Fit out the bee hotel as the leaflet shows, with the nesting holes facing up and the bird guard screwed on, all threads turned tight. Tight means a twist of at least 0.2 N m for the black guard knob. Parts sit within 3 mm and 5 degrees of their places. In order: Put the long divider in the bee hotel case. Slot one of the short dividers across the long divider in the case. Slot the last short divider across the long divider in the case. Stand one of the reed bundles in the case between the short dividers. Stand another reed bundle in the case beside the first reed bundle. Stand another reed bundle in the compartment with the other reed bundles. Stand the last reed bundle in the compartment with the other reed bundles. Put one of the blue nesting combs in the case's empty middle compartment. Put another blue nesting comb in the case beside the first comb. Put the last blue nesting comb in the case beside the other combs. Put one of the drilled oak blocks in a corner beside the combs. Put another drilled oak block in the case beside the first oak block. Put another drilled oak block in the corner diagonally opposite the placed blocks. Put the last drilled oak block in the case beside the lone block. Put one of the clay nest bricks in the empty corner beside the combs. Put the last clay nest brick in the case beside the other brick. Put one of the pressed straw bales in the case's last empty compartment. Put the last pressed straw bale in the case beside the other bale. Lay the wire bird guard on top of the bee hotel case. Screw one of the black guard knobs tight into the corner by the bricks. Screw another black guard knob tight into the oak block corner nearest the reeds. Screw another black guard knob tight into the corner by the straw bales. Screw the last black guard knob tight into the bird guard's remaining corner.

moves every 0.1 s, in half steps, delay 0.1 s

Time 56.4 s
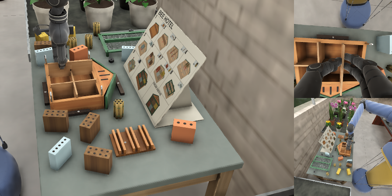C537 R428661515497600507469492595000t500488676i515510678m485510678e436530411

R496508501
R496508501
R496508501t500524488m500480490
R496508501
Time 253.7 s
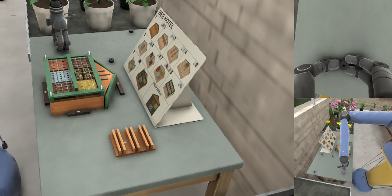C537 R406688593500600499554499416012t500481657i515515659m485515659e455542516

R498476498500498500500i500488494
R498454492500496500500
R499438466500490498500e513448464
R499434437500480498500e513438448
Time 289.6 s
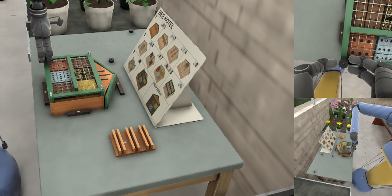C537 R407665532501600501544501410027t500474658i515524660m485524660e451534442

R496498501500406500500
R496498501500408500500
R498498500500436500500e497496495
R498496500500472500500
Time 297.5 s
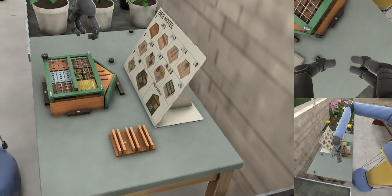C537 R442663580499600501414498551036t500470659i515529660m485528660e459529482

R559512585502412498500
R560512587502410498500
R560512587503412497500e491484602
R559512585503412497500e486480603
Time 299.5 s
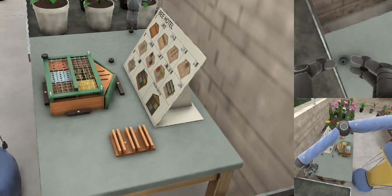C537 R490680648499600501494501400036t500470659i515529660m485528660e436544563

R492506500500498498500t500505500i500495500m500495500
R488516503501496496500
R488524503t500503500i500495500m500495500
R492528500t500502500i500495500m500495500
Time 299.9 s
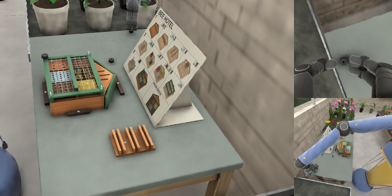C537 R489682648501600501496501400028t500474659i515525660m485524660e436544563

R494524499t500502500i500495500m500495500
R498516500t500503500i500495500m500495500
R498506500t500504500i500495500m500495500e485528507
Rt500504500i500495500m500495500e489524504
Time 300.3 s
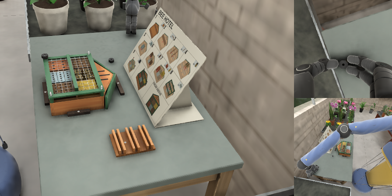C537 R489687648501600501496501400020t500477659i515520660m485519660e434548564

Rt500499500i500495500m500501500
Ri500495500m500501500
Rt500502498i500499499m500498499
Rt500510495i500496497m500492497
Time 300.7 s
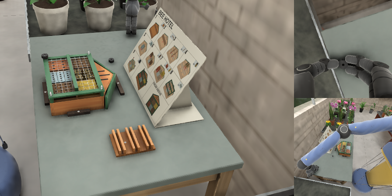C537 R489688648502600501496501400017t500477659i515515660m485518660e434550563

Rt500512494i500495496m500491496
Ri500493496m500491496
Rt500509496
Rt500510496i500492497m500490496
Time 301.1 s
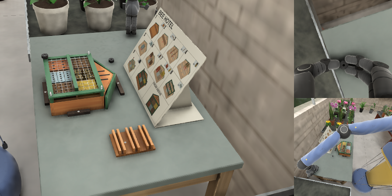C537 R489688648502600501496501400012t500481657i515514659m485516660e434550563

R495496497
Rm500490495
R497498497
hold
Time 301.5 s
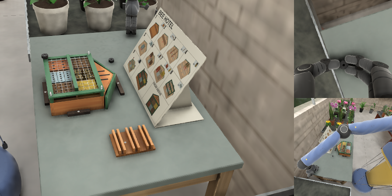C537 R489688648502600501496501400012t500481658i515514660m485516660e435550563

hold
hold
R492478493
R488460482
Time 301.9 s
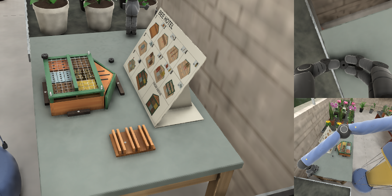C537 R489688648501600501496501400012t500481658i515514660m485516660e435550563

R480454453500494500500i500491495m500489494
R467460423500490500500
R461464406500484502500t500512495i500490495m500488494
R458470403498476502500t500513493i500489494m500487493
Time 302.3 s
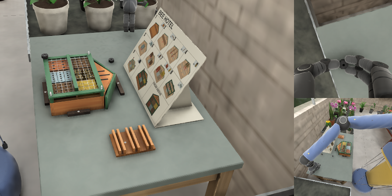C537 R485680638503600501500501400012t500481658i515514659m485515660e445539547

R458474403497468503500t500514493m500486493
R459474403497462503500
R458476401496456501500i500489494
R458476401496450501500e519448426
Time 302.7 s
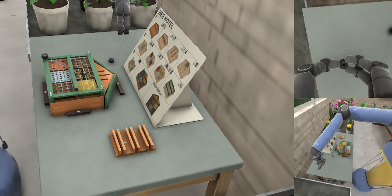C537 R477674617502600501522501402011t500481658i515514659m485515660e454527525

R458476401496444501500e518462414
R458476401496442501500e516478404
R456478399496442501500e511482408
R458474403498442500500e507484402
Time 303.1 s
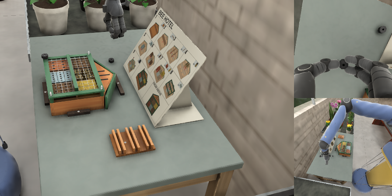C537 R468669595503600500559498419011t500481658i515514659m485515660e458518506

R458476403498444500500e504488403
R458474401498448500500e499494394
R456478401496452501500e496506388
R458476403498460500500e491496393
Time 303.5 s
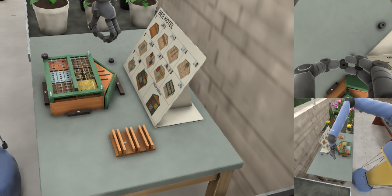C537 R460664574504600501586497450011t500481658i515514659m485515660e459514483

R458476403498466500500
R459478406498474500500
R463480416498482500500
R469486431498488500500e483504420
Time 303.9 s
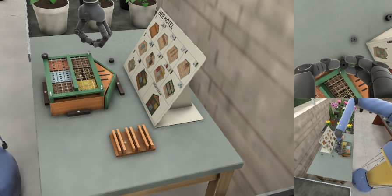C537 R452659552505600502597496474011t500481658i515514659m485515660e456511461

R478500454498492500500t500512494i500490495m500487493e486524437
R489510476t500509496i500492496m500490494e492530463
R494510491e497522484
R498500500
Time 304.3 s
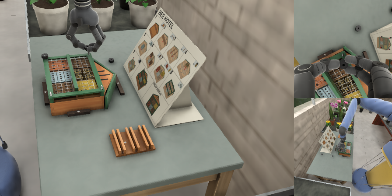C537 R448659541505600502598496480011t500481658i515514659m485515660e453514449

hold
Rm500490495
hold
hold
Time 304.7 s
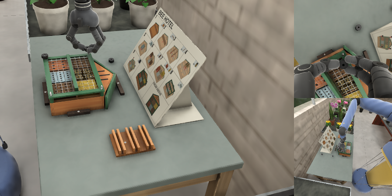C537 R448660541505600501598496480011t500480658i515514659m485515659e453515448

R498498502
hold
hold
hold
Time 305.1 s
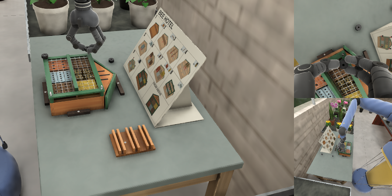C537 R448660541505600501598496480011t500480658i515514659m485515659e453515449

R497498503
R497500507
R498502511
R501504512
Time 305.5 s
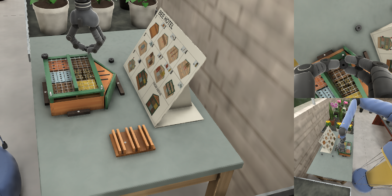C537 R448660542505600501598496480011t500480658i515514659m485515659e453515449

R501504512
R500502510
R498502509498500498500
R498502509
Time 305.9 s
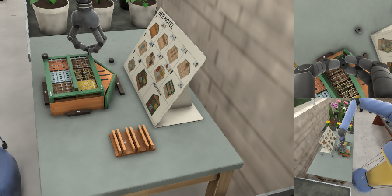C537 R449662544505600501598496480011t500480658i515514659m485515659e454516452

R497502507
R498502502
R498504500t500510495
R498506500t500512494i500491496m500488494
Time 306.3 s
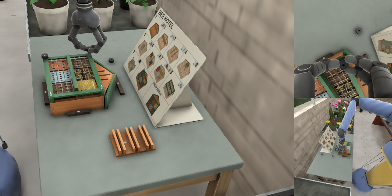C537 R449662545505600500598495480011t500480658i515513659m485515659e455517454

R498496500t500513493i500490495m500487493
hold
hold
R496498501
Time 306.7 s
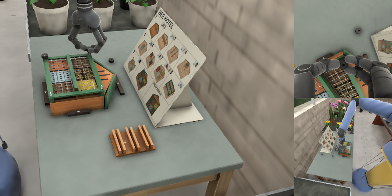C537 R449662545505600500598495480011t500481658i515513659m485515659e455517454

hold
hold
Rt500510496i500492496m500490495
R496496501t500509496
R496496499
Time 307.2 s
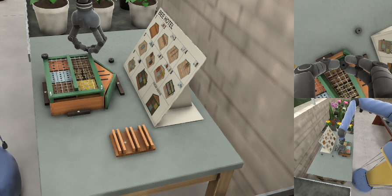C537 R449662545505600500598495480011t500481658i515514659m485515659e455517454

Ri500493496
R496498501
R496500501
R496502501
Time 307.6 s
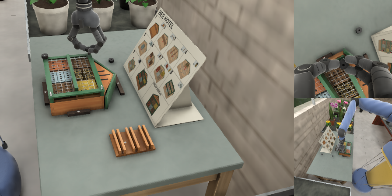C537 R449662545505600500598495480011t500480658i515514659m485515659e455517454

R496504501t500511495i500492496m500489494
R496508501t500512494i500491496m500488494
R498496500t500514493i500489495m500486493
hold
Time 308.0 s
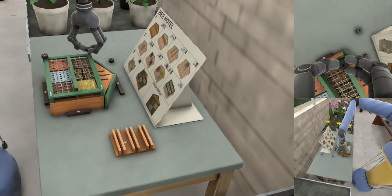C537 R448663545505600500598495480011t500481658i515513658m485515659e455517454

hold
R496498501
hold
hold
Rt500511495i500492496m500489494
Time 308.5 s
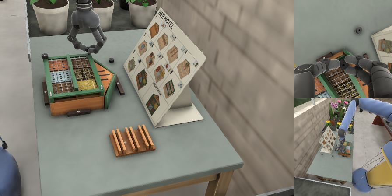C537 R449662545505600500598495480011t500481658i515513659m485515659e455517454

R497500503t500509496i500493497m500490495
hold
Rt500510495m500489494
Rt500512494i500491496m500488494
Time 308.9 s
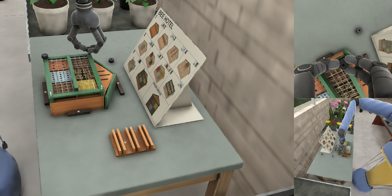C537 R448662545505600500598495480011t500480658i515513659m485515659e455517454

Rt500514493i500490495m500487493
R496496501i500489494
R497496503
R498496502t500513493i500490495
R500494500t500510496i500493497m500490495
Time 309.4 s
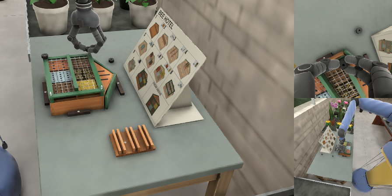C537 R448662545505600500598495480011t500481658i515513659m485515659e455517454

R500494498
R498498498t500510495
R496500501
R496502501
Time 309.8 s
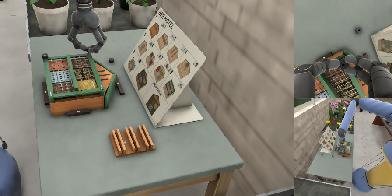C537 R449662545505600500598495480012t500480659i515513659m485515659e454517453

R498502500
Ri500492496
R496500501t500512494i500491495m500488494
R494498501t500514493i500490495m500487493
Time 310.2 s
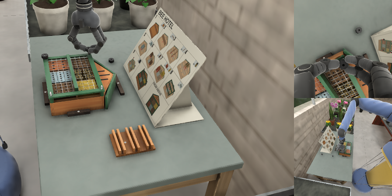C537 R449662545505600500598495480011t500480658i515513659m485515659e454517453

R492498500t500514492i500489494
R494498501
R495494503t500512494i500492496m500489494
R495494505t500509496i500493497m500490495
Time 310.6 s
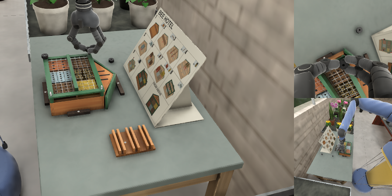C537 R448662545505600500598495480011t500481658i515513659m485515659e454517453

R497498503
R498502502t500510495
hold
R498502500t500511494
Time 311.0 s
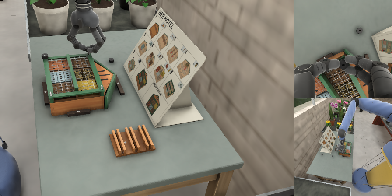C537 R448662545505600500598495480011t500480659i515513659m485515659e455517454

Rt500512494i500491496m500488494
R500498500t500514493i500490495m500487493
R500496502i500489495
R498498502t500514492
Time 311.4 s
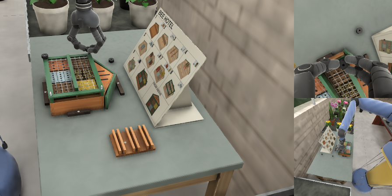C537 R448662545505600500598495480011t500481658i515513659m485515659e455517454

R497500503t500512494i500492496m500489494
Rt500510495i500493496m500490495
R496500501
hold
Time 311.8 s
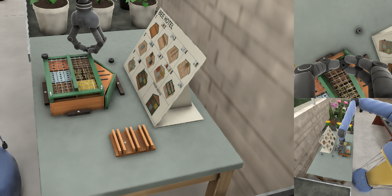C537 R448663546505600500598495480011t500480659i515513659m485515659e455517454

R496500501
R496502501
R498502500
Ri500492496
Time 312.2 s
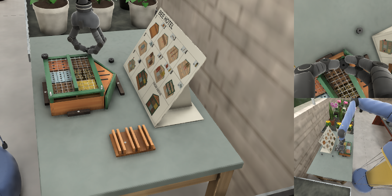C537 R448664545505600500598495480011t500480659i515513659m485515659e455518454

R496500501i500493497
R496500501
R498502500
Rt500511494i500491496m500489494
